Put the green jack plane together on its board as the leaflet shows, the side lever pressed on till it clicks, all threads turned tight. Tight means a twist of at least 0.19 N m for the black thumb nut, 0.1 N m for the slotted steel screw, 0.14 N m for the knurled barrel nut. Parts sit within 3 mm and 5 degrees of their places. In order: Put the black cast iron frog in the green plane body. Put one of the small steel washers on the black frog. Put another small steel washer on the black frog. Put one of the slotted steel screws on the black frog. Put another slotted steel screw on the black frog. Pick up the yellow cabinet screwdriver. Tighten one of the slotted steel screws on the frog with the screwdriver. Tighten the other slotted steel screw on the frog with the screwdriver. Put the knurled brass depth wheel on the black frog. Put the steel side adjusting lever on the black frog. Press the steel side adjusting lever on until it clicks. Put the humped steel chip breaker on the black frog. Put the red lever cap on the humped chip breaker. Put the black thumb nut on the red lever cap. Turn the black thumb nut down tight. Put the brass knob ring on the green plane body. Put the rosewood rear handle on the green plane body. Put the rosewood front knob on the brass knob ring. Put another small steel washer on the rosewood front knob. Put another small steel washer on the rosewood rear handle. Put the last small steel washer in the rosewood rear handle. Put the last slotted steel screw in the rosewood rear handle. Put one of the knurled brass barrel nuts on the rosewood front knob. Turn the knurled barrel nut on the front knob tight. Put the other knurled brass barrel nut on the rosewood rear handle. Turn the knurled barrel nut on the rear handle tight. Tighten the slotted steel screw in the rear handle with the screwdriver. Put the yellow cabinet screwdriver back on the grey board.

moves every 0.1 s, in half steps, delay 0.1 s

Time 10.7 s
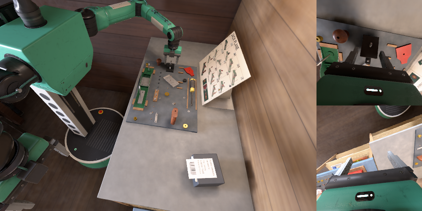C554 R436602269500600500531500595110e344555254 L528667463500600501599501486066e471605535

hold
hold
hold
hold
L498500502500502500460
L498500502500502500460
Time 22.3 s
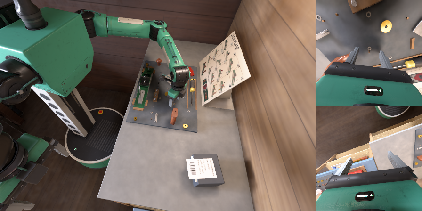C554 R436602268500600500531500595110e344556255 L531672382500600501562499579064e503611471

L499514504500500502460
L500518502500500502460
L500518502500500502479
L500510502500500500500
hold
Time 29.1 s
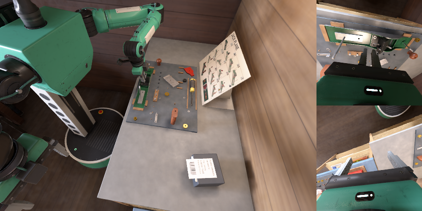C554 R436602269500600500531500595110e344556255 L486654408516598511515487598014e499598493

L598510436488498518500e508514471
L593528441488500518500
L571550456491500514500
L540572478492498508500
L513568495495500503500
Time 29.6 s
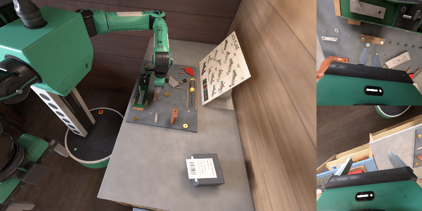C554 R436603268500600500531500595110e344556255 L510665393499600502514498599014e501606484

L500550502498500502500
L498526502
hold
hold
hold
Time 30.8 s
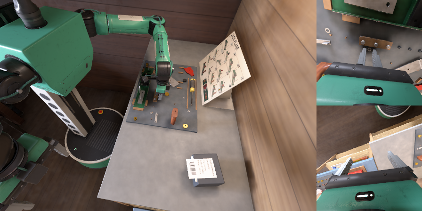C554 R436602268500600500531500595110e344556255 L510676393499600500514500599019e500612485

hold
hold
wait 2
L498500502500502500492
hold
hold
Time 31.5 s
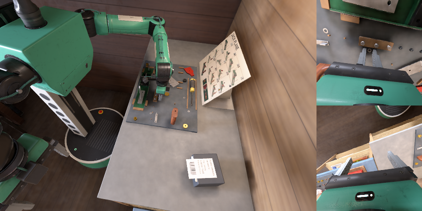C554 R436602268500600500531500595110e344556255 L510676393499600500515500599014e500612485

hold
hold
hold
L499500504500500500497
hold
hold
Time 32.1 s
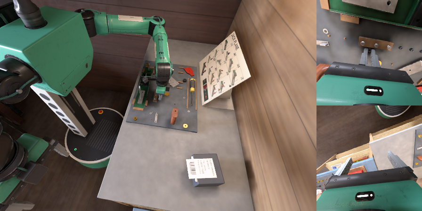C554 R436602268500600500531500595110e344556255 L510676393499600500515500599011e500612485

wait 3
L500490502500500500495e502488500
L500478502500504500500
L497466503500518502500
L495464505500536502500
L489474512501554504500
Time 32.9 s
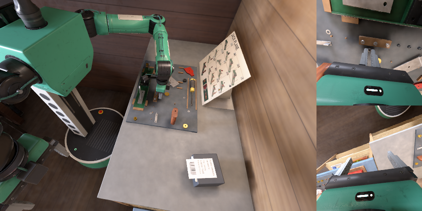C554 R436602268500600500531500595110e344556255 L510671393498600501525500597010e501608485

L484484517501568506500
L480488518500574508500
L479488520500580508500e499490506
L479488520500582508500e499490504
L479486520500580508500e499494504
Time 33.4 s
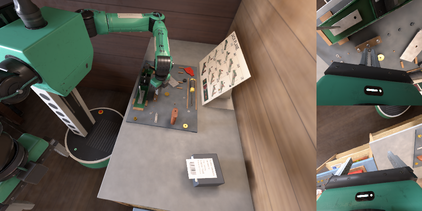C554 R436602268500600500531500595110e344556255 L506667397493600503575503566010e500607487

L479488522500582508500e499494504
L481488522500580508500e499494504
L481488522500582510500e499494504
L481488520497582512500e498496508
L479488520495580513500e498496510
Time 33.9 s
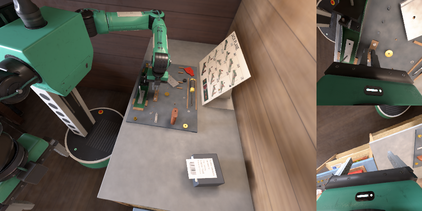C554 R436602268500600500531500595110e344556255 L501664402490599510599511494010e500605489

L479488520495578515500
L479486520495578515500
L481486520492580517500
L479488522492580517500
L479490522492580517500e497498503
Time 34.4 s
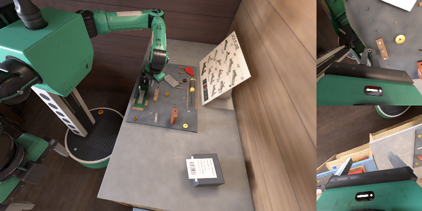C554 R436602268500600500531500595110e344556255 L496661407484598514565521427010e499605492

L481488520494578517500e499494504
L481492520495576515500
L481506520495564513500
L484514519495548511500
L486522515497528505500
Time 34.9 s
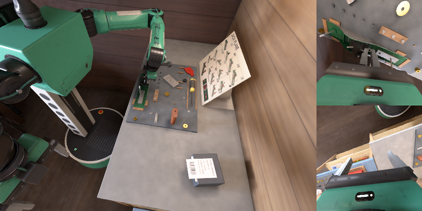C554 R436602268500600500531500595110e344556255 L490660413481596521495520402010e498606494

L492522510498510502500
L497514505
L498504502500500500500
hold
hold
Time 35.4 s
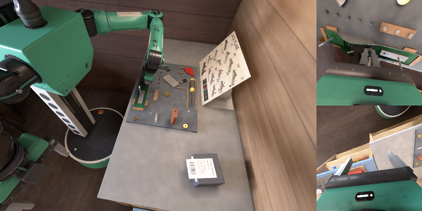C554 R436602269500600500531500595110e344556255 L489664414481596521486518403010e498608495

hold
L499504506498502500500
L496510507
L494518509
L494524509
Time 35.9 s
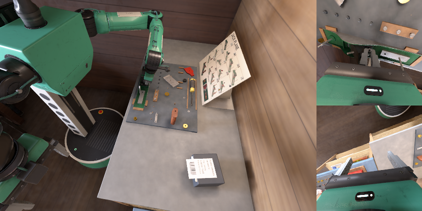C554 R436602269500600500531500595110e344556255 L488666415482596521485518403010e497609496

L494520507
L497512503
L498506502
hold
hold
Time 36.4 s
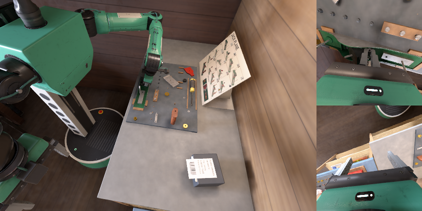C554 R436602268500600500531500595110e344556255 L488670416482596521485518403010e497611497

hold
L499500504498500500510
L499500504498500500504
hold
hold
L500492502
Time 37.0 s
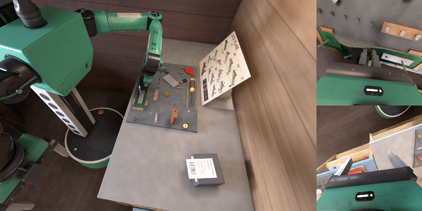C554 R436602268500600500531500595110e344556255 L488670416482596520485517403014e496611497

L502484498
L503470495e506478491
L507454487e509472479
L519460480496500499500
L539486474489500502500
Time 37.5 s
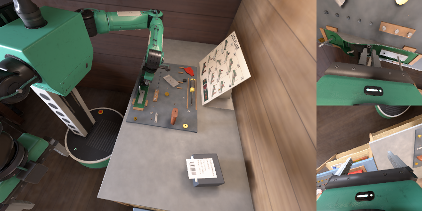C554 R436602268500600500531500595110e344555254 L490662412482597519485516402014e498606495

L553510475483500502500
L558522478479500504500
L549524484483500502500
L531516488490500500500
L516508493492500498500
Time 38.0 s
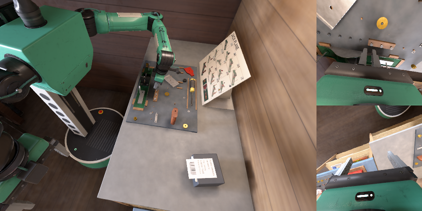C554 R436602269500600500531500595110e344555254 L503666407479598505485502401014e497611495

hold
L500500502
hold
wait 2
L498508502500500500505
L498518502
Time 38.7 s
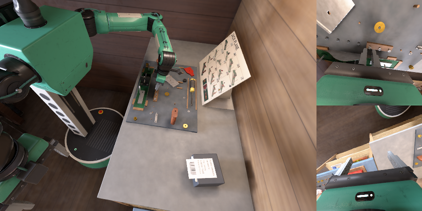C554 R436602268500600500531500595110e344555254 L504667406480598503485500401014e497611495

L498522502
L500520502500498500500
L500512502
L498504502500500500500
hold
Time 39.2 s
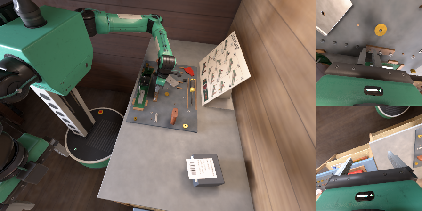C554 R436602268500600500531500595110e344555254 L504672406480598503486500401019e497614495

hold
hold
L500498502500500500481
hold
hold
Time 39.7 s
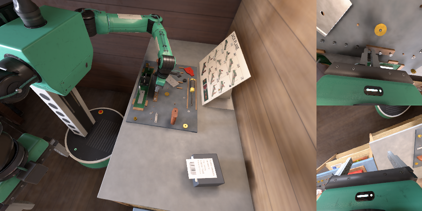C554 R436602268500600500531500595110e344555254 L504672406479598504485501401010e497614495

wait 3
L498492502
L498484502
L492472507502500500500e504480501
L479458512504500499500
L461446518511500498500
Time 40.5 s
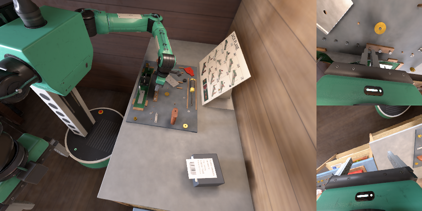C554 R436603268500600500531500595110e344556255 L504669406479598504486501401010e497612495

L443442526515500499500
L440464532515500497500
L448498532513500499500
L463518527510500500500
L482524517504500501500
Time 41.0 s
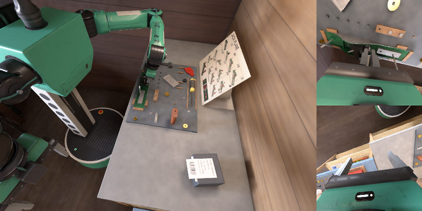C554 R436602268500600500531500595110e344556255 L491660413482597515486512402010e497606497

L492518508
hold
hold
hold
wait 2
L499502504
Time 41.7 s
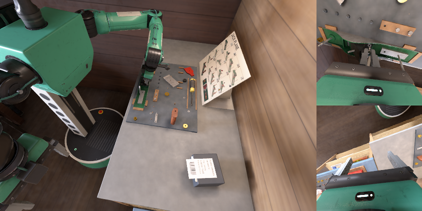C554 R436602268500600500531500595110e344556255 L488663415481597517486514402010e496608498

L499506506498500500500
L499508506496500501500
L501508504494500501500
L501508504
L499506504498500500500
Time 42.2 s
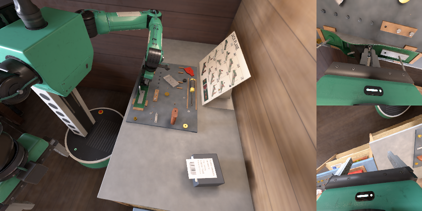C554 R436602269500600500531500595110e344556255 L488665415481597514486511402010e495609500

hold
L498502502
L498502502
L499502504502500500500
L499500504506500499500
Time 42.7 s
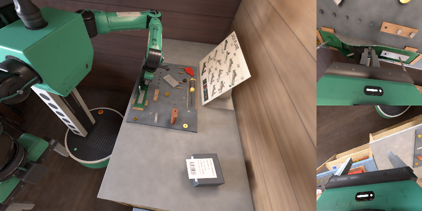C554 R436602268500600500531500595110e344556255 L488666415481597513486511402010e495610501

L497498503509500498500
L497498503507500497500
L499500504504500499500
L500502502
L500504502498500500500
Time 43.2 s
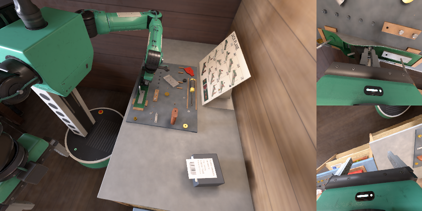C554 R436602268500600500531500595110e344556255 L488667416482597519486517402010e496610498

L500504502496500501500
L500504502496500501500
L497504503496500501500
hold
hold
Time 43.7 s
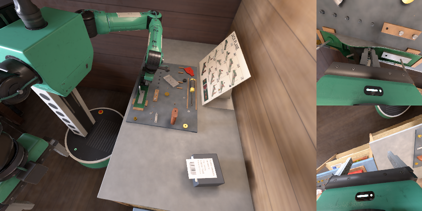C554 R436602268500600500531500595110e344556255 L488668416481597516486514402010e496611500

L500502502
hold
hold
L497502503498500500510
L497502503498500500503
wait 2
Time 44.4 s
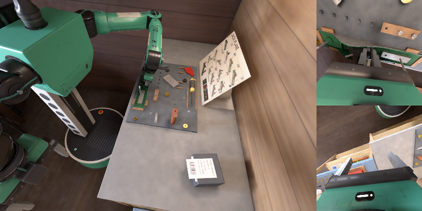C554 R436603268500600500531500595110e344556255 L488668416482597516486513402012e496611500

L499498504
L502488500500500500500e503486497
L503476497502500500500e506480491
L506456489
L508444483500496498500
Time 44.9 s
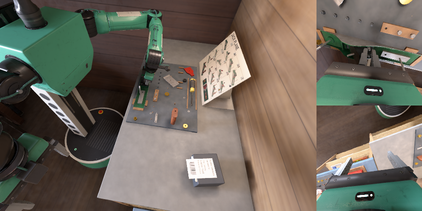C554 R436602269500600500531500595110e344556255 L489666415481597516486514402013e496608499

L510452482501474494500
L510472482503450488500
L512492484503434484500
L514500485502422482500
L513504487502416480500e501490496
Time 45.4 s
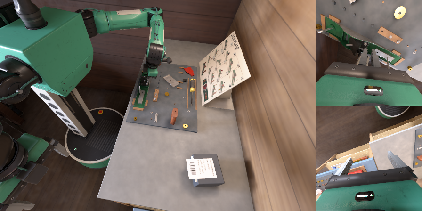C554 R436602268500600500531500595110e344556255 L493657410485598512527516405013e498604496

L511504486504416480500
L511504486504416480500
L513504487502416480500
L513504487502414482500
L511504488499414485500
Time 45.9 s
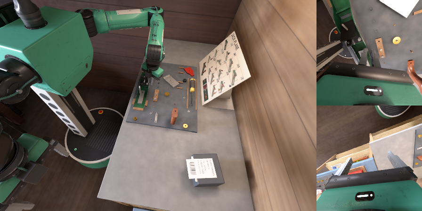C554 R436602268500600500531500595110e344556255 L496658406495600508585508448013e498603494

L511504486495414487500e502500498
Re504494501 L513504487491414486500e500500498
L513502487488416487500e500502502
L511504486488416489500
L511506488488414489500
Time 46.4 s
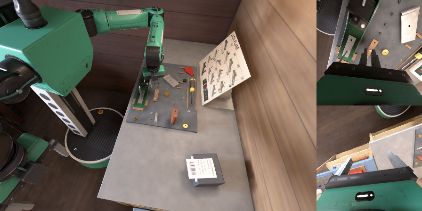C554 R436602268500600500531500595110e344555255 L500659401505600502594495534013e499603493

L513504487488416487500
L513508488488416487500
L510514492486418489500
L505522497486428491500e500516500
L502526498487440493500
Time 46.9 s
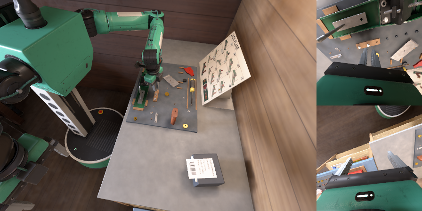C554 R436602268500600500531500595110e344555255 L503662398515599499548494588013e499607491

L500520500491460496500
L500512502494476499500
L499506504496488499500
hold
hold
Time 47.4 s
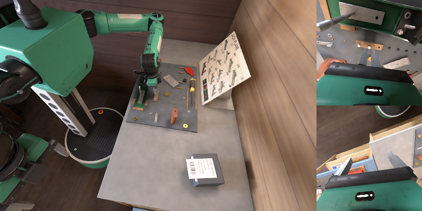C554 R436602268500600500531500595110e344556255 L504667397519598498514499599013e499610491

hold
hold
L498508502500502500506
L498518502
L498524502
L500522500
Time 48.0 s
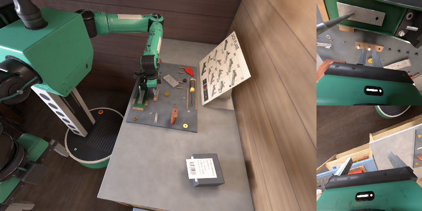C554 R436602268500600500531500595110e344556255 L504670397519598498515499599019e499611491

hold
L498502502
hold
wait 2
L499498504500500500481
hold
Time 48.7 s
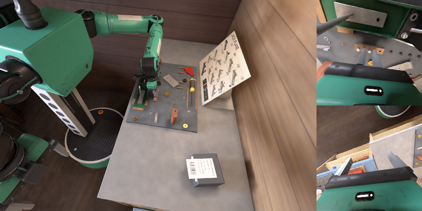C554 R436602268500600500531500595110e344556255 L504672397519598498515500599019e499613491

hold
hold
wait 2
L500494502
L500482502
L498462502
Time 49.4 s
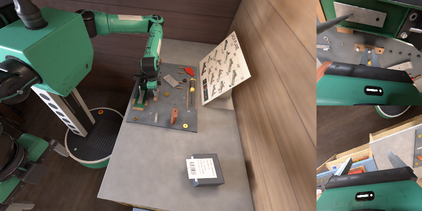C554 R436602268500600500531500595110e344556255 L504671397519598498515499599010e499612491

L498442502
L488430508502500498500
L473424519507500497500e503454497
L449440536511500498500e500460508
L422472555511500498500e494476517
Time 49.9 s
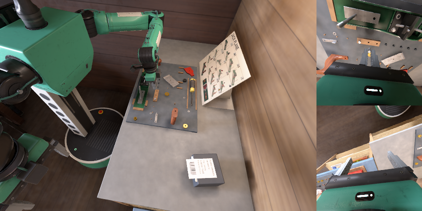C554 R436602268500600500531500595110e344556255 L500654400520598501515496599010e499603492

L413494561511498498500
L418498558510498500500
L437506546510500500500
L459514528508500500500
L482526517
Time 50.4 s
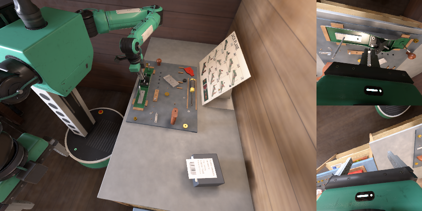C554 R436602269500600500531500595110e344556255 L481653412522597509515488598010e498602495

L499540514
L507542514
L508532510
L505520507
L501508504
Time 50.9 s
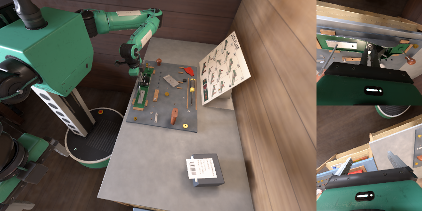C554 R436602269500600500531500595110e344556255 L480663416521597511515486598010e496607498

hold
hold
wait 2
L498500502
L499506504496500501500
L499508504
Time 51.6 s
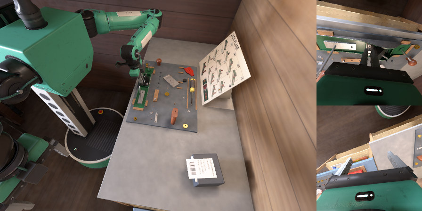C554 R436602268500600500531500595110e344556255 L481664416522597510515486598010e496608498

L499508504496500501500
L499508504496500499500
L501506504
L500504502
hold
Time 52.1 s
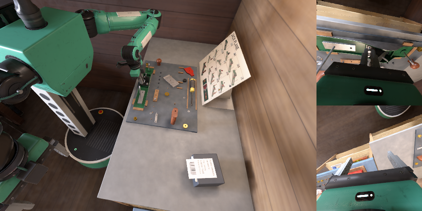C554 R436602269500600500531500595110e344556255 L481666417521597507515489598010e495610501

L498502502
L499500504502500500500
L499500504506500499500
L499500504509500498500
L497500503509500498500
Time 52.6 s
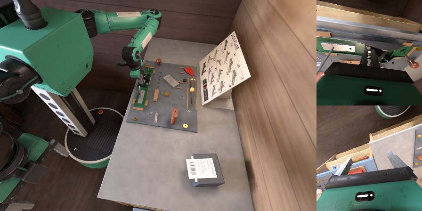C554 R436602269500600500531500595110e344556255 L481666417522597511515485598010e496609499

hold
L497502503
L499502504498500502500
L500504502496500501500
L500504502496500501500
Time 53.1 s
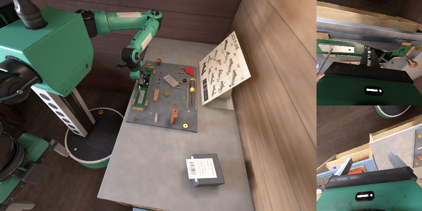C554 R436602268500600500531500595110e344556255 L481667417522597512515484598010e496610498

L500504502496500501500
hold
hold
L498504502498500500500
hold
hold
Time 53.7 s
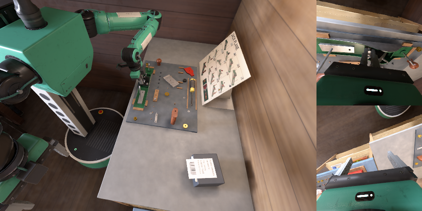C554 R436602268500600500531500595110e344556255 L481668417522597511514486598010e496610500

hold
L500498502500500500500
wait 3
L498498502498500500510
L498498502500500500503
hold
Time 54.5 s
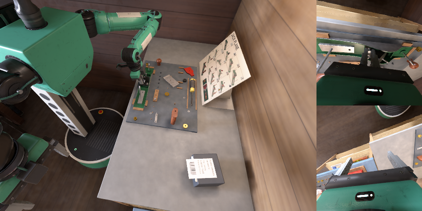C554 R436602268500600500531500595110e344556255 L481668417522597511514486598014e496610500

hold
hold
L498494502
L494486499
L491468494
